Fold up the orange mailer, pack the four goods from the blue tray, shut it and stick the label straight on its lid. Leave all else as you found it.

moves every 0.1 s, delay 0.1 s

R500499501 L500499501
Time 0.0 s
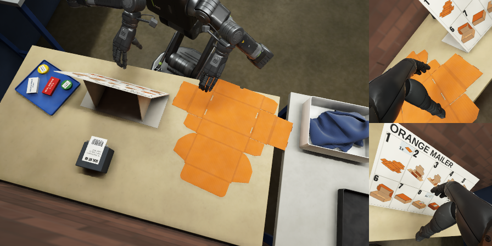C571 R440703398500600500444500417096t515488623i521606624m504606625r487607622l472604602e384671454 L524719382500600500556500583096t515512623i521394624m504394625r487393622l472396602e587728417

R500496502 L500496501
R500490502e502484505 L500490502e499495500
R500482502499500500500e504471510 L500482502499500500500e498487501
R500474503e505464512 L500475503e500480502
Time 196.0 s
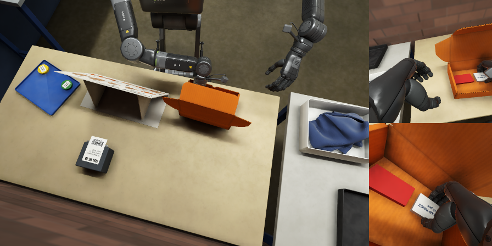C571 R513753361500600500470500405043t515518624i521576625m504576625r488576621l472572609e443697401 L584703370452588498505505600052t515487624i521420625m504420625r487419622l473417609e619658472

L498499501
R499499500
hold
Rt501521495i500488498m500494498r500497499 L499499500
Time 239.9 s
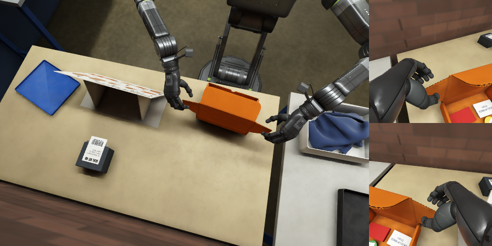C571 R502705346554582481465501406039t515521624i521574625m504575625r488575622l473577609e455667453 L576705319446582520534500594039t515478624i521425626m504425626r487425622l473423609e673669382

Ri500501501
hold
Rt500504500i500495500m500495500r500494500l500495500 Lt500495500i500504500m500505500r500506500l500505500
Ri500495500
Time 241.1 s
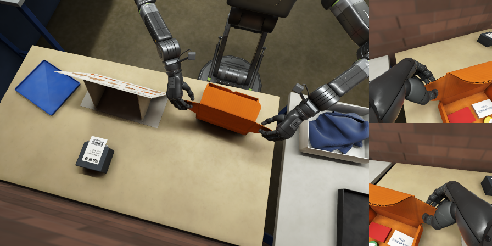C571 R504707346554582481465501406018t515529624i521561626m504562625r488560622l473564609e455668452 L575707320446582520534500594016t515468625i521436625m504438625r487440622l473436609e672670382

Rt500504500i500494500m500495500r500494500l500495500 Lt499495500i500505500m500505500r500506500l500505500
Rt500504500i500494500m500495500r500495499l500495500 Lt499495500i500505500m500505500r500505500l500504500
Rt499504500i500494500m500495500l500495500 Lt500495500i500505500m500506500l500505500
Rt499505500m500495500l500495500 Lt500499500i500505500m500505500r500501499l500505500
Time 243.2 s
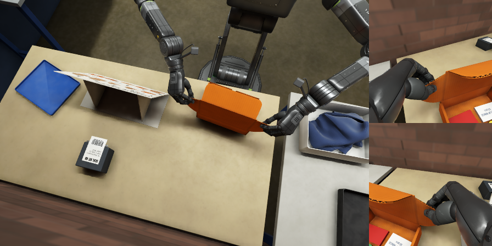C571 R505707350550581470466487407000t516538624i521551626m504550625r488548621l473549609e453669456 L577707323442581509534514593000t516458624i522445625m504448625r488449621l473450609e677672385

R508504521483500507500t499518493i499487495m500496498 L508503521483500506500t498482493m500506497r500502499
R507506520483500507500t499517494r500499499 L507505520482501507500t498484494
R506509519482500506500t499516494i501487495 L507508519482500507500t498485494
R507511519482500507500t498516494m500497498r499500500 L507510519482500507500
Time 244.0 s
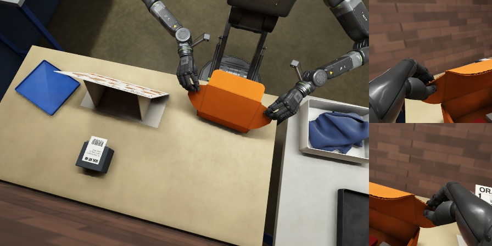C571 R511711365536563431474436428000t516537624i523550626m504549625r488548621l473549609e453690477 L582711339428563471527564572000t516459624i521445625m504447625r487449621l473450609e692696406

R507528519491500503500r500498499 L507526519491500504500t498486495i499508497m501505498
R507529517495500502500i498490496m500498499 L507527517496499502500i499507498
R505527513i498492497 L505525512499499501500i499506498
R503522508 L503520507
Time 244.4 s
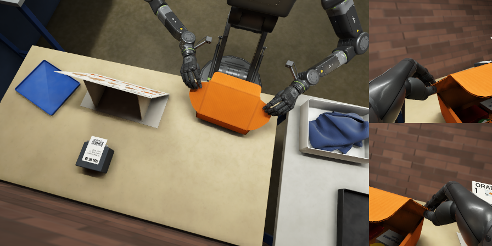C571 R513721373533556424477427436000t515535625i522548625m505550625r487549622l473549609e458702487 L585721347425556464524573564000t515461625i521448625m504447626r487448622l473450609e690714423

R501510502 L501507501t499483494i500503499
R498498496i499495498r501494497 L499495495
R495485488e494490489 L496483488
R493478483502501498500e492487484 L494475483502498501500
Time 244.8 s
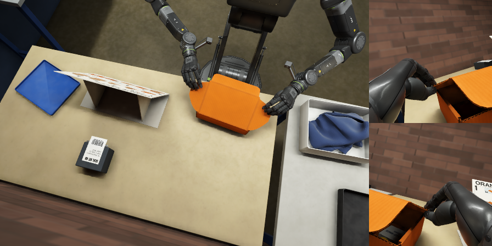C571 R513721373533555424477426436000t514536625i521549625m505550625r487549622l473549609e458703488 L585721346425555463523574564000t514461625i521448625m504447626r487447622l473450609e689716425

R493478482503506493500e495491482 L493476482507494504500
R494482483504510488500t500516494i499492497m500498499r501497499 L494481484511491506500
R496488487506512486500 L495487489514489506500
R498492491508512487500 L496491493515488504500
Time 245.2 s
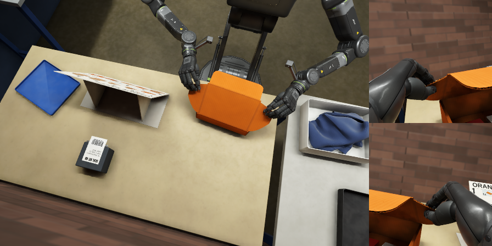C571 R511713366532555423462433436000t515536624i522549625m505550625r487549622l473549609e457701482 L583714340425555462513567573000t514460625i521447625m504447626r487447622l473450609e688713418

R499494494509511487500 L496493495515488504500
R500494494509512487500 L496493496515488504500t501485494i500505498r501505498
R502495495509513488500 L495494497514487504500e484506489
R504496495508514489500r501494497 L494495499513486504500
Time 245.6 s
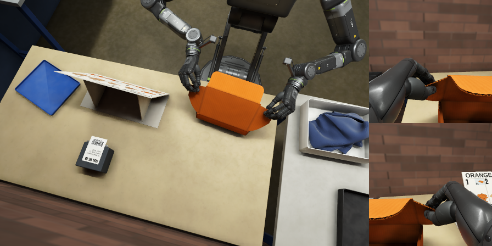C571 R510711364529559425440451437000t514536624i522549625m504550625r487550622l473549609e459702475 L581711337429559462495550587000t514460625i521447625m504447626r487446622l473450609e684713413

R505496496506514489500e514511475 L494496501512485504500
R506496496506514489500 L493495501512485504500
R508495495506515490500 L491495501511485503500
R510495495506516491500 L489495503511485503500
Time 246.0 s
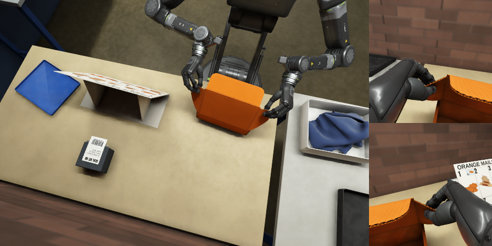C571 R511710362523563426421467448000t514537624i522550625m504550625r487549622l473549609e464706466 L580710337435563458473533591000t514460624i521446625m504447626r487447622l473450609e674718409

R512496495505516491500 L487496505510484504500
R514496495503516492500 L486496506508484504500t502486495i499508497m500506497
R517499496500514494500e529512471 L484499509504487504500e463510497
R520502498496511497500t501515495i498489496m500498500r501498499e525511479 L484502511499490504500i499509497m500504498r500499501e473510503
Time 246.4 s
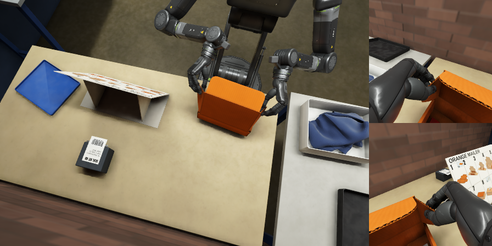C571 R516709360512566425407481469000t515537624i522552626m504550625r488545620l473549609e478714450 L575709338443565451449519584000t516459624i521442626m504449625r488451620l473450609e654725406

R519506502491506501500 L488506514492495505500e490512513
R517510506487501504500i498486495m499500500r500502501 L491510516488499505500t498487495e505513521
R514512510484498506500 L495513517485502506500t496488496e515513527
R512514511483498507500 L497515517483503507500e520512530
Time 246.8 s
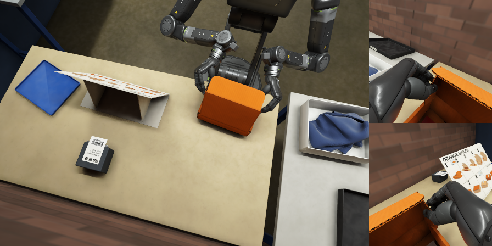C571 R520711362504555417406475478000t518538624i522556627m504549625r488546620l473549609e482717450 L574711342443555439442526577000t519458624i520438627m504447625r488450621l473450609e652728410

R511517512482498507500t498513495m501497498 L498517517482503507500t494489496i500515495r500501500e520511530
R511518512482497507500 L499518517482503506500e518509528
R510519512484497507500 L499519516483503506500e515507526
R509519511486497506500t496514495m500499500 L499519515485504505500t493490496
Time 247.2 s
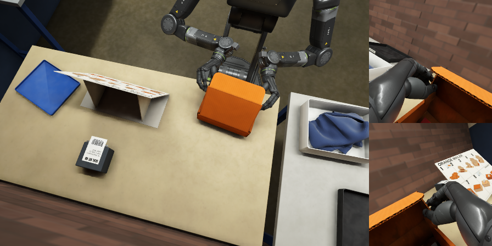C571 R522717367500532405409461487000t519538624i522556627m504548624r488546621l473549609e481722459 L576717348440532427438539568000t518457624i520438627m504447626r488451621l473450609e660733423

R507513506491497503500 L497513511491504503500
R506506502
Rt495514495 L494501503
hold
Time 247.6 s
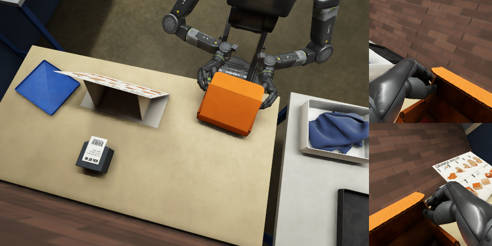C571 R523721370499522402410457491000t519538624i523556627m504548624r488546621l473549609e482724463 L576721350438521425437543564000t517458624i520438627m504447626r488451621l473450609e663734429

R504501499t495511496i498488496 Lt495492497i500512497m501504498
R502501499t499504499i499496499m500499500 L497500502t498497499i500504499m500501499
R501501500t500499500i500501500m500501500 L498500501t500501500i500499500m500499500r500499500l500499500
R500501500t500499500r500502500l500502500 L499500500t500501500i500499500m500499500r500498500l500498500
Rt500498500i500502500m500502500r500503500l500503500 L498500500t500502500i500499500m500498500r500497500l500497500
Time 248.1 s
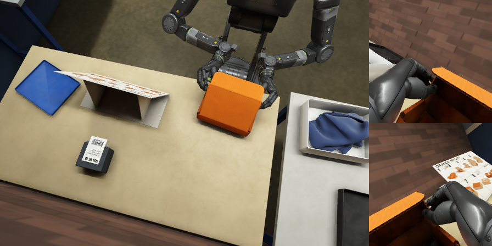C571 R523721370500522402410457490001t519537625i522557627m504548625r488546621l473549609e482724464 L577721351437522425438543565002t518458625i519437627m503446626r488451621l473450609e663734429

Rt499498500i500505501m500503500r500503500l500504500 Lt500503500i500499500m500498500r500497500l500497500
R501500499500499501500t498495499i500507499m500508500r500508500l500507500 Lt499507500i500496499m500494500r500493500l500494500
Rt497489499i500509497m500513500r500514501l500512500 Lt499512500i501493498m500490500r500490500l500489500
Rt497491500i499512495m500514501r500511500l500512500 Lt498511500i502494497m501488499r500491500l498487500
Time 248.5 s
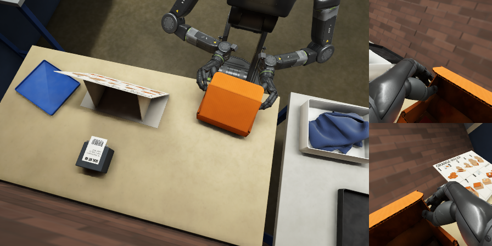C571 R523721370501522403411456489008t519534625i522561628m504552624r488551620l473554609e481724464 L576721351436522426439544566010t517462625i519433627m503442626r488447621l473445609e664734429

Rt498496500i499509497r500511501 Li502497498m501493499r500490501l499490500
Rt498501500i499502500l500506500 Li501502500m500498500l500494500
Rt499502500i500496502 Li500505501m500502500
R500499502t499502500i500504501r500502500l499503500 L501500502i500505501m500501500
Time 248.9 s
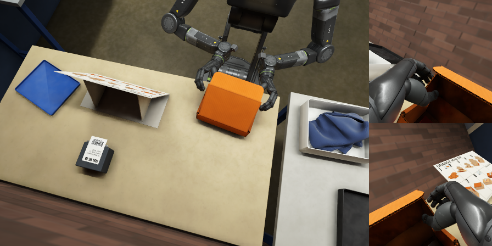C571 R523721370501522403411456489027t516526624i521571624m504566625r488565621l473566609e481724464 L576721351436522426439544566027t516472625i521428625m504432625r488435622l472432609e664734429

R504499513t499500500i500498500m500501500 L505500512
R508500524t500499500i500498500l500501500 L510500523t500501500r500499500l500499500
R509500530e499504513 L513499529i500503499
R506498530e497502513 L515498527
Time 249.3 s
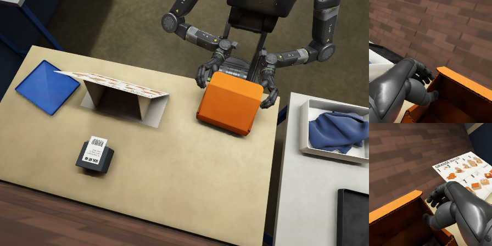C571 R525721375501523403411456489025t515527624i521569625m504567625r488567621l472569609e481725467 L578721355436522426439544566025t515473625i521432626m504433625r488433622l473431609e667734432

R494495527e488495517 L522495516i500500499e525490508
R479492523 L531492503i500499500e533482502
R465489521 L540489493e540474499
R459487517502499501500t500497500i500503500m500503500r500504500l500503500 L542488486501501498500t500503500i500497501m500497500r500497500l500497500e543467495
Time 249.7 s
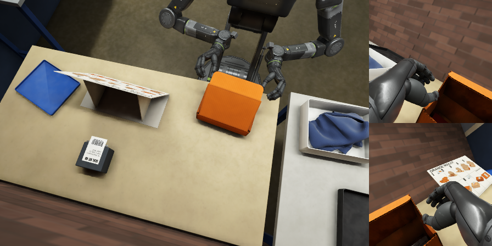C571 R522719387501522403411456489026t515526624i521567625m504567625r488567621l473569609e476723474 L588719363436522426439544566025t515474625i521434625m504433625r488432622l473430609e677730436

R462484505510497503500m500504500 L531487477505505490500i500496500e539460481
R469482491519494506500m500503500 L517487469510509481500i500497500e533454468
R473482484524492508500t500496500i500504500m500504500r500504500l500504500 L509487465512511476500t500504500i500495500m500495500r500495500l500496500e526450462
R474482483525491509500t500497500i500503500m500502500r500502500 L508488466513512475500t500502500i500498500m500498500r500498500l500498500
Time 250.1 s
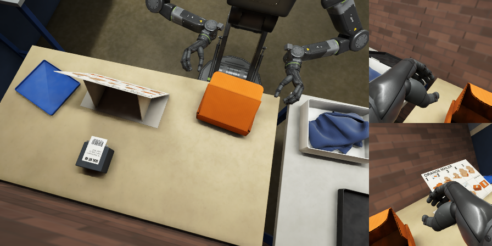C571 R507714390504536407414454478031t515524624i521570625m504570625r488571621l473572609e461707482 L601715355435536433450547573031t515476625i521430625m504430625r488430622l473428609e694713429

R475482484525491508500t500494500i500506500m500506500r500505500l500506500 L508489467513512475500t500506500i500494500m500494500r500494500l500494500
R476482485525491508500t500498500i500502500m500502500r500502500l500502500 L507489468513512475500t500502500i500499500m500499500r500499500l500498500
R482483485525491508500t500494500i500506500m500506500r500506500l500506500 L503491469513511476500t500507500i500494500m500494500r500494499l500493500
R488483484525491507500t500498500i500502500m500502500r500502500l500502500 L499494470513513477500t500502500i500499500m500499500r500498499l500499500
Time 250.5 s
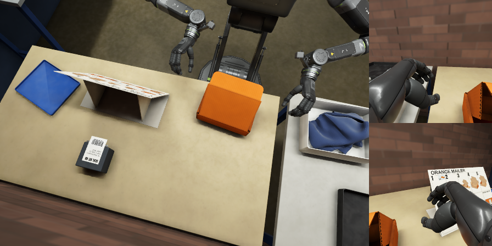C571 R496708383509567427424456451041t515519624i521575625m504575625r488575621l473578609e452688483 L605712341444569454482544588041t515481625i521425625m504425625r488425622l473423609e700693415

R499482481523490505500t500493500i500506500m500507500r500507500l500507500 L496498475509519482500t500507500i500494500m500494500r500493500l500494500
R511479479521488502500t500498500i500501500m500502500r500502500l500501500 L494499479504525488500t500501500i500498500m500498500r500498500l500499500
R526478478520487500500t500493500i500506500m500506500r500507500l500505500e507490451 L494501482502528492500t500505500i500494500m500494500r500495500l500495500
R538478478519487499500t500498500i500501500m500501500r500501500l500501500e514488441 L493502483502528494500t500501500i500499500m500499500r500499500l500499500
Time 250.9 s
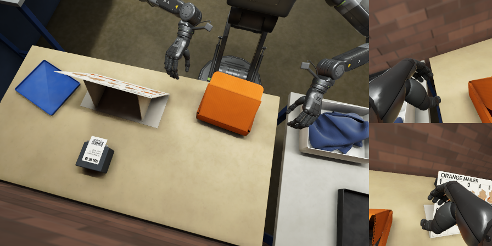C571 R495701376512588454437471428052t515514624i521580625m504581625r488581621l473583609e451680472 L604711331457587477517533593051t515486625i521420625m504420625r488419622l473417609e697684405

R543479478518487499500t500493500i500506500m500506500r500506500l500506500 L491503484501527495500t500505500i500495500m500495500r500496500l500497500
R543480479517488499500t500499500i500501500m500501500r499500500l500501500 L489504485501526495500t500501500i499500500m500499500r499500500l499500500
R543482479517488498500t500495500i500506500m500505500r500505500l500502500 L487505486501527494500t500505500i500496500m500496500r500496500l500496500
R545482477518487498500t500499500i500501500m500501500r500501500l500501500 L484504487501529493500t500501500i500499500m500499500r500499500l500498500
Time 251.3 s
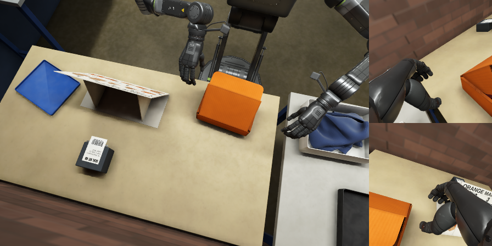C571 R513692368519597483452494413061t515509624i521584626m504585625r487585622l473589609e459675447 L601713324459591496554528579058t515489625i521417625m504416625r488416622l473415609e691680398

R546488477514489499500t500494500i500506500m500506500r500506500l499507498 L483504489501529493500t500505500i500495500m500496500r500495500l500496500
R547496477508493500500r500505500e539488458 L482504490501530494500t500501500i500499500m500499500r500498500l500499500
R546506478503498500500e536494467 L477505492496528494500t500504500i500496500m500496500r500496500l500496499
R545511478 L471507494490527495500t500502500i500499500m500498500r500499500l500499500
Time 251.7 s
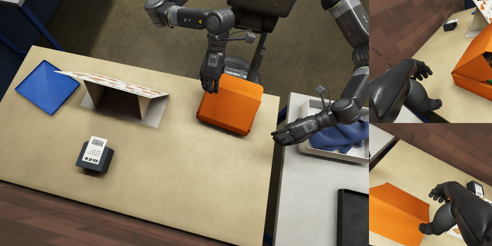C571 R533688359521598506466513407071t515504624i521590626m504590625r487590622l472592608e475669426 L594715319470594514585519550064t515493625i521413625m504414625r487413622l472411609e674682385

R532510485 L466509497486526496500t500504500i500496500m500496500r500496500l500497499
R514504495 L464510499484525496500t500502500i500498500m500498500r500498500l500499500
L462510501484525496500t500503500i500497500m500497500r500497500l500497499
L461511503484525496500i500498500
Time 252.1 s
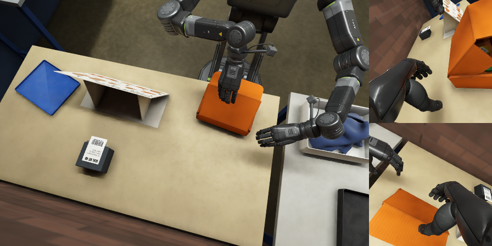C571 R547692352521598507465514407073t515503624i521591626m504591625r487592622l472593608e486669418 L581720316480598507598519510071t515496625i521410625m504410625r487409622l472408608e654682378

L464511504484525496500t500503500i500497500m500497500r500497500l500497499
L468512505485524497500
L465518510489517498500
R500499501 L460525516495507499500
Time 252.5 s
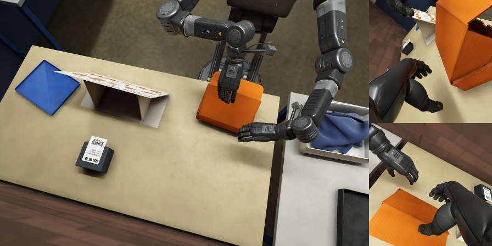C571 R546692352521598507465514407073t515503624i521591626m504591625r487592622l472593608e486669418 L566725316485599491595511470077t515499625i521407625m504407625r487407622l472405607e636681375

L469522515
L487509508
hold
hold
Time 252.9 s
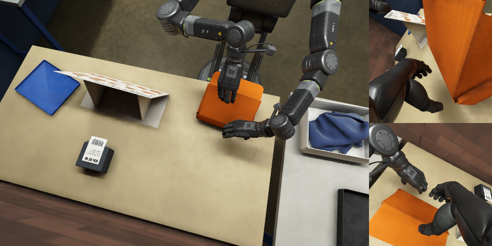C571 R546692352521598507465514407073t515503624i521591626m504591625r487592622l472593608e486669418 L554733321486598488593509464078t515499625i521407625m504407625r487406622l472405607e627684377

hold
R501506504 L501507504498500496500e502498499
R503513508 L501514507496500492500
R504517509 L503510510497500493500
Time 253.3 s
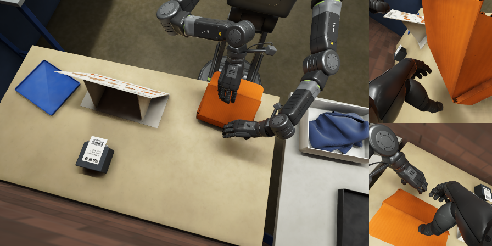C571 R547692352521598506465514407073t515503624i521591626m504591625r487592622l472593608e485669418 L554734321488598486593507464078t515499625i521407625m504407625r487406622l472405607e628684376

R504516509500500500500 L504502512
R504516509 L503499509
R504516509
R504516509 L500499502
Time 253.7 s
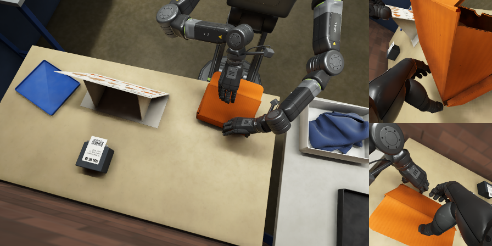C571 R548700356521598507465514407073t515503624i521591626m504591625r487592622l472593608e484674419 L556737325494598484593500464078t515499625i521407625m504407625r487406622l472405607e633685376

R503517509
R502518507
R501519505500501500500t500499500i500501500m500501500l500501500e498508504
R501520503
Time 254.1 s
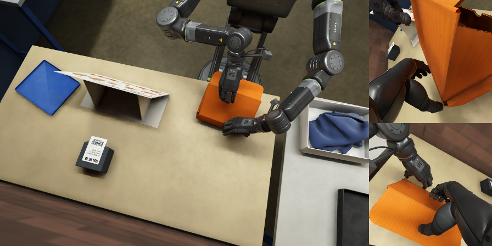C571 R549708359521598507465514407073t515503624i521591626m504591625r487592622l472593608e484679421 L556737325494599484593500464078t515499625i521407625m504407625r487406622l472405607e633685376

R500519501498500501500t501499500
R500517501495500502500
R500515502492500503500i500498500m500498500r500498500l500499500
R501514504487500505500t500506501i500499500m500499500r500495500l500496501
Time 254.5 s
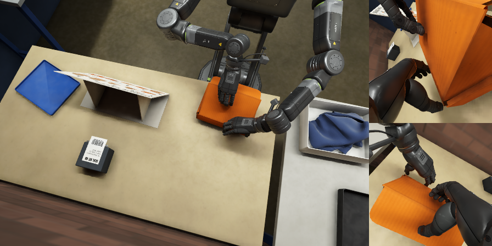C571 R550716359520598504465511407077t515499624i521592626m504592625r487592622l473592608e483683423 L556737325494599484593500464078t515499625i521407625m504407625r487406622l472405607e632685377

R502514506484500506500t500511501i500497500m500498500l500497501 Li501499500
R503515507483500507500
R503515508483500507500r500498500
R503515507484500506500r500499500e499513506
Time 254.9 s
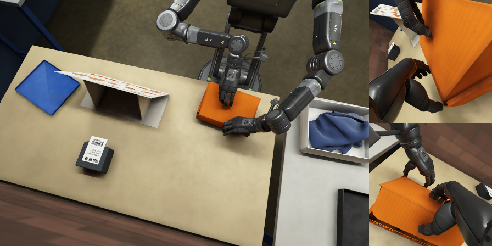C571 R550722361512598484465489407071t515503624i521589626m504590625r487587622l473586610e482688426 L556737325494599484593500464078t515500625i521407625m504407625r487406622l472405607e632685377

R502514507486500505500e500511505
R502511505495500502500
R501506503505500498500t500507500i500497500m500497500r500498500l499500499
R500504502512501495500r500499500l499499499
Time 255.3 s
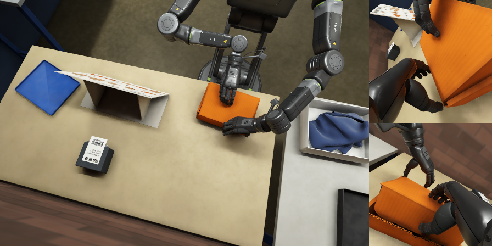C571 R551727363506594467466471410069t515505625i521588626m504590625r487587621l473587610e481693428 L556737325494599484593500464078t515500625i521407626m504407625r487406622l472405607e632685376

R500504501516501494500l499500499
R500505502518500493500l499502499
R500507502517500493500t500506500i500497500m500494500l499500498
R501510502517500493500t500504500i500498500m500495500r500501500l499503499e502497497
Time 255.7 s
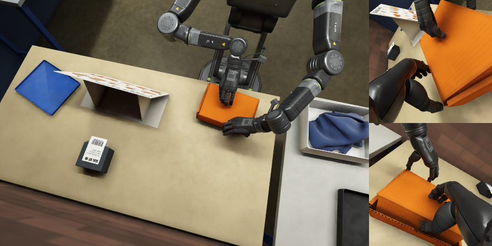C571 R551729364513598487465492407063t515510625i521586626m504590625r487587621l473583611e482691427 L556737325494599484593500464078t515500625i521407626m504407625r487406622l472405607e632685376

R501510502515500494500t500501500i500499500m500497500l500502499 L501498501499500500500
R501506501509500496500t500492500i500504500m499500500r500502500l500507499
R501503502504500498500t500492500
Rm499501501
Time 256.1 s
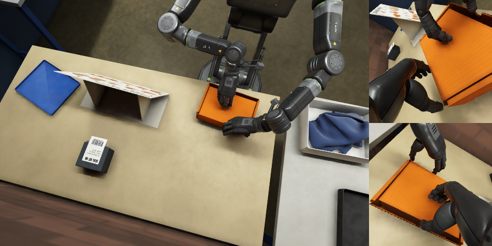C571 R551732364521598505465512407059t515512625i521585626m504587624r487587621l473587610e482691426 L556737325494598483593500464078t515500625i521406625m504407625r487406622l472405607e633685376

L500499501
R500502502 L500497500i500501500
R500489502m500500502 L500488495
R498473503m500500502r500501500 L502477489
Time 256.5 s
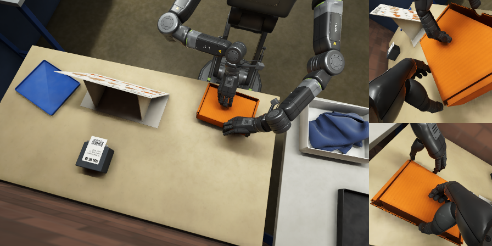C571 R552732365521598506465513407067t515506625i521588626m504588625r487588621l473590609e483690426 L556737324494598484593500464078t515500625i521407625m504407625r487406622l472405607e633685376

R490461504500501501500 L507464489
R480460508499503503500t500499500i500501500m500501499l500501500 L514457495t500499500i500503500m500503500r500503500l500502501
R470460511497506506500e482476506 L524460503501500502500t500497500i500504500m500504500r500504500l500503501
R463462514497508508500t500499500i500502500r500501500l500501499e480475509 L533471512501500503500t500494500i500505500m500505500r500505500l500504502
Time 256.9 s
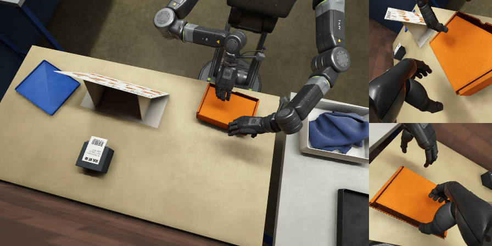C571 R546717367518598505462512408068t515505625i521588626m504588626r487589621l473590609e480684426 L560722321494598483593500464076t515499625i521409625m504408625r487408622l472406607e633679375

R459462515497508508500t500499500m500501500e479476513 L541483521502499504500t500491500i500505500m500505500r500505500l500503501
R457462515497508509500t500498500m500501500r500502500l499503499e479477515 L546490527502499505500t500495500i500507500m500507500r500507500l500507501
R455462515496508509500i500501500r500501500l499504499e477467519 L548493529502499506500t500493500i500510500m500510500r500510500l500511500
R454464515496508509500t500498500i500502500m500502500r500502500l499504499e476460523 L548494530503499506500t500491500i500507500m500507500r500507500l499509499
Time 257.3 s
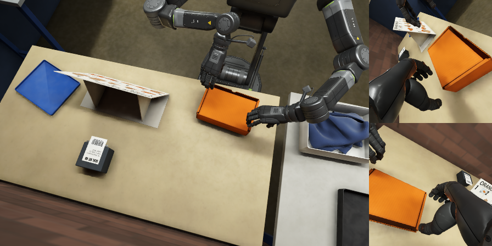C571 R527701372506600498450501413071t515504625i521590626m504590625r487590621l473590609e471674431 L577715330487598485593507465061t515491625i521416625m504416625r487415622l473415610e656680377

R451467514497509509500r500501500e477457527 L548494530503499506500t500491500i500509500m500509500r500509500
R449472511499509507500t500498500i500502500m500502500r500502500l500502499e479469529 L548495530503500506500t500490500i500507500m500507500r500507500l500507499
R447478507500509505500l500502499e482482530 L547494529503500506500t500490500i500511500m500511500r500511500l500506500e549497531
R442483504501509505500t500497500i500502500m500502500r500502500l500503499 L548494529503499506500t500489500i500512500m500512500r500512500l500508500e548492535
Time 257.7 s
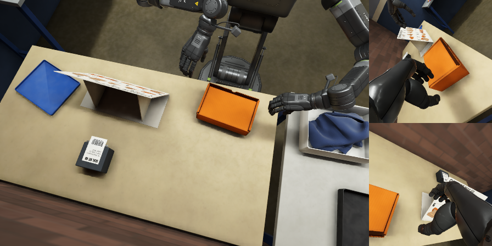C571 R506688377495600494440492421075t515502625i521592626m504592625r487592621l473592608e460658442 L597713342479597488593516466039t515480625i521427625m504426625r487426622l473425609e679682389

R440486503501509505500t500498500m500502500r500502500 L548494529503499506500t500488500i500512500m500512500r500512500l500510500
R441489502501508504500t500498500i500502500m500503500r500503500l499504498 L544495528503500506500t500494498i500503499m500502499r500506500
R440489501501509504500 L527496518t502481494i499510497m500505498r500504500l500507500
R440489501501509504500t500498500i500503500m500502500r500502500l500503499 L509498506t500497500i500502500m500503500l500502500
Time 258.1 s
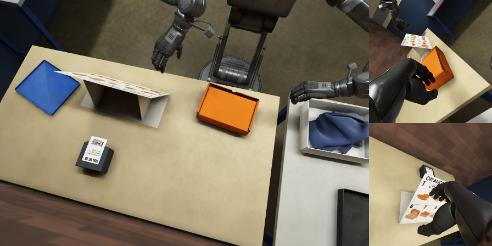C571 R481683377488599497431489429080t515499625i521594626m504594625r487595621l473594607e454656454 L616710354471595491591525468016t515468624i521438625m504437625r487438622l473436609e699678405

R439490501501509504500e494495518 L500500500t501490497i500506498m500504499l500502500
R440490501501509504500t500497500i500503500m500502500r500502500l499505498 Lt502481492i500511496m500507498
R440489501501509504500t500498500 Lt500502500i500499500m500500501
R445490502501508504500 Lt500495499i499503500m500502500
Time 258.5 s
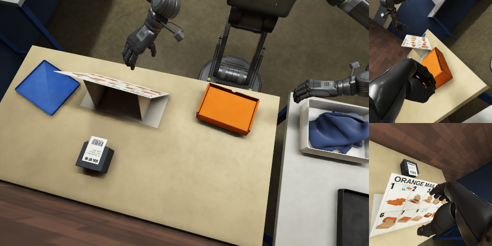C571 R455679377483599501422487439085t515497625i521597626m504596625r487597622l472597606e451655462 L617710355470595491591525468000t516454620i521445623m504444623r487440622l473438609e700677407

R465493502500505503500 Lt499511504i500496502m500497502
hold
hold
Lt500504501m500499500
